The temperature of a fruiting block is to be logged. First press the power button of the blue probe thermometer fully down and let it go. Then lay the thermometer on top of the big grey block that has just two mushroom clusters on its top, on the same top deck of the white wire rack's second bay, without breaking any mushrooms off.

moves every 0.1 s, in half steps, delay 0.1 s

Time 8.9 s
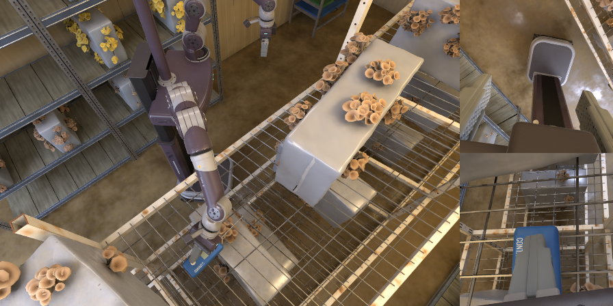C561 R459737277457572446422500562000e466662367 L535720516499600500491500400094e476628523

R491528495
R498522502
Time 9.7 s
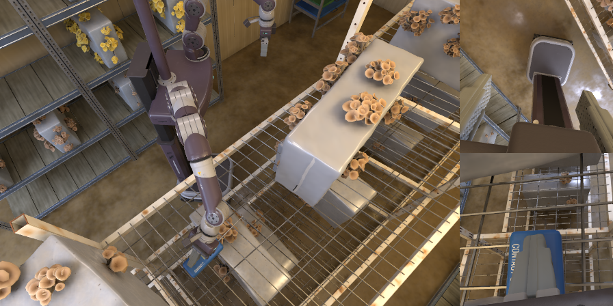C561 R458743275456570444422501562000e466668364 L535720517499600500491500400094e476628523

R499496504504500499540
R501474504504500499540
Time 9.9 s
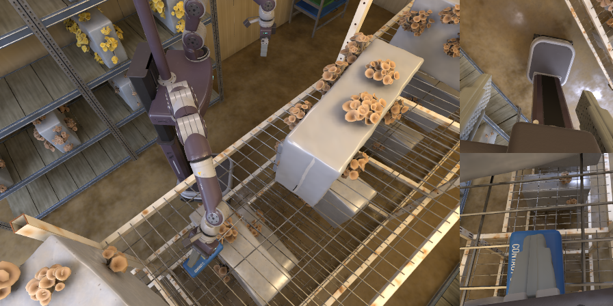C561 R458743275456571444422501562000e466668364 L535721517499600500491500400094e476628523

R507462505498500502540
R516462512493500505540
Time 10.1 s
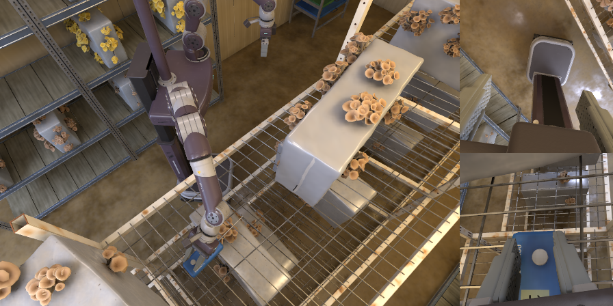C561 R458740275456571445422500562045e466666365 L535720516499600500491500400094e476628523

R523476521489500508540
R527490522489500508520
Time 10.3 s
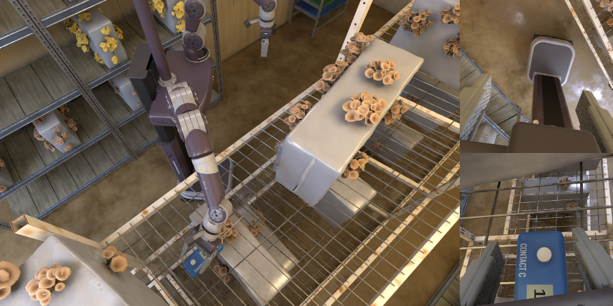C561 R460737276454568443422500562085e467664366 L535720516499600500491500400094e476628523

R520508515489500508500
R511522509491500507500
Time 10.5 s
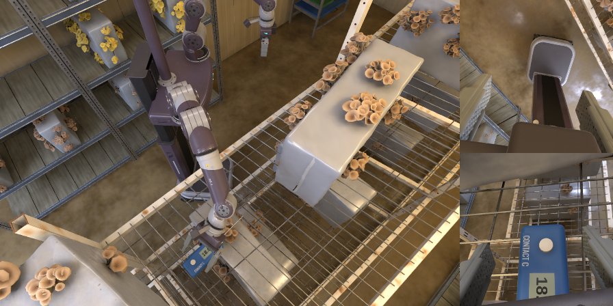C561 R463736279453564440422501562094e469664368 L535720517499600500491500400094e476628523

R503540504
R498550502
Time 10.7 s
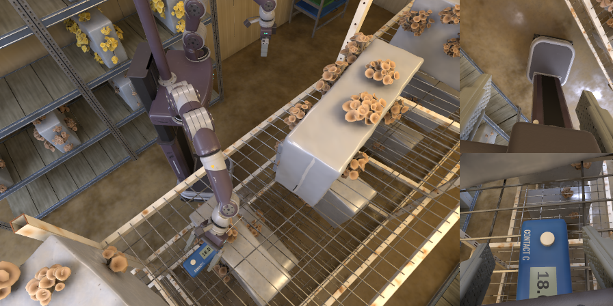C561 R465739279451561438422500562094e471665368 L535720517499600500491500400094e476628523

R496546503
R497534505
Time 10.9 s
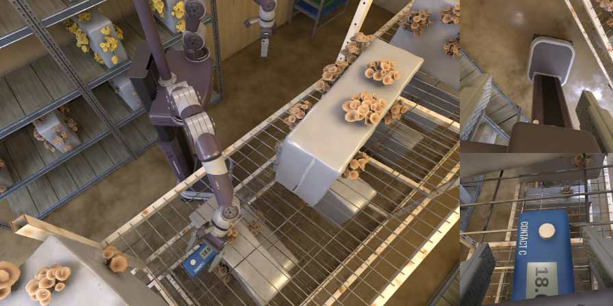C561 R464745278451561438422500563094e472669367 L535720516499600500491500400094e476628523

R499516506
hold
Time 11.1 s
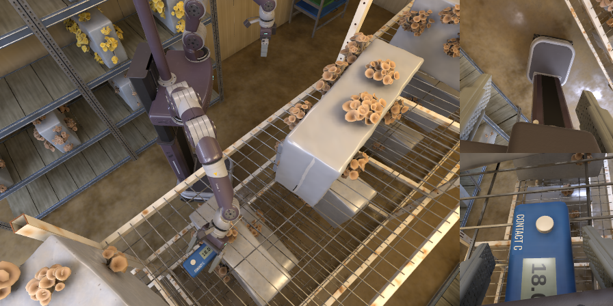C561 R464749279451561438422500563094e472671366 L535720517499600500491500400094e476628523

hold
hold
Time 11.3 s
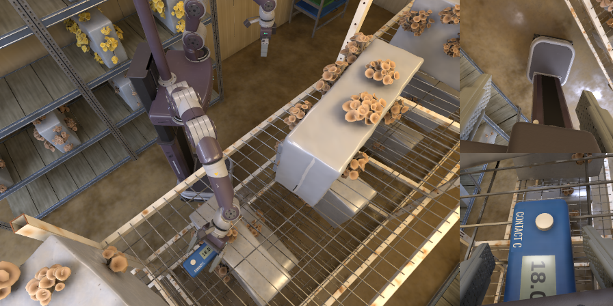C561 R465749279451561438422500562094e472672366 L535720517499600500491500400094e476628523

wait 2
R496496503
R495496505
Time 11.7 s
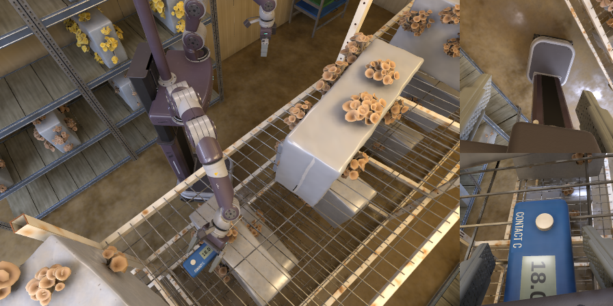C561 R464749279451561438422500562094e472672365 L535720517499600500491500400094e476628523

R495496505
hold
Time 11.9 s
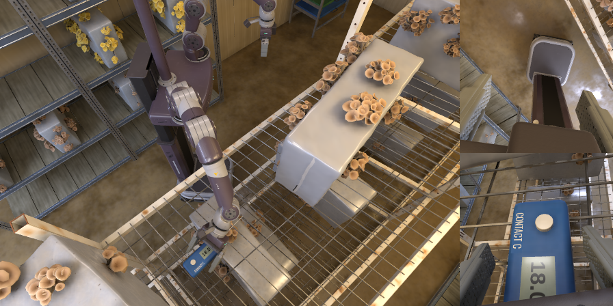C561 R464748279451561438422500562094e472671366 L535720517499600500491500400094e476628523

hold
R498496502500500500460
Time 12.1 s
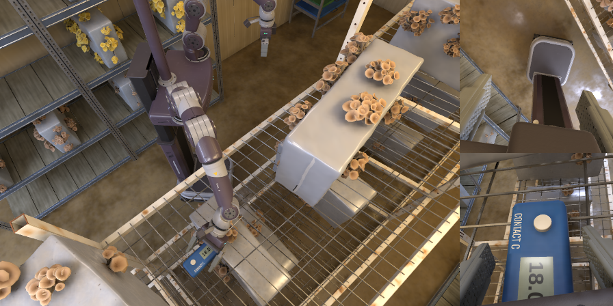C561 R464748279451561438422500562094e472671366 L535720517499600500491500400094e476628523

R498496502500500500460
R498498502500500500460
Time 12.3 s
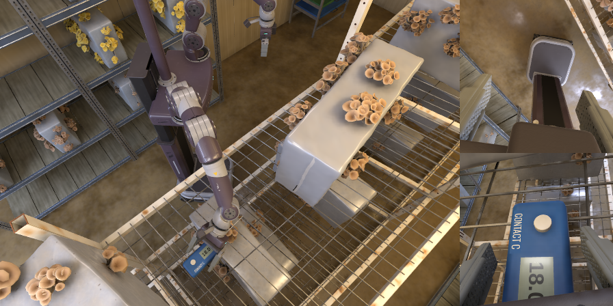C561 R464748279451561438422500562074e472671366 L535720517499600500491500400094e476628523

R496498503500500500490
R498496502500500500490
R498484502500500500490
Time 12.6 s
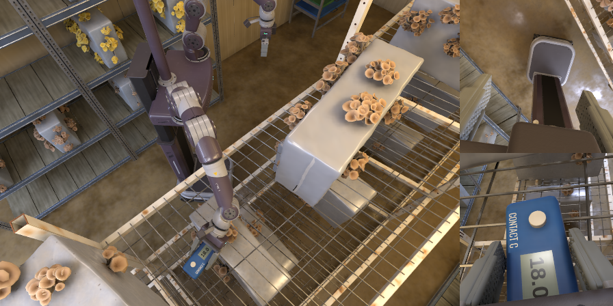C561 R464748279451561438422500562068e472671366 L535720517499600500491500400094e476628523

R498466502
R496440503
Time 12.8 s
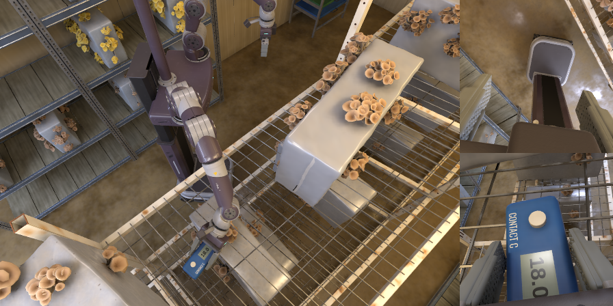C561 R464747279451561438422500562068e472671366 L535720516499600500491500400094e476628523

R497426505
R499444504
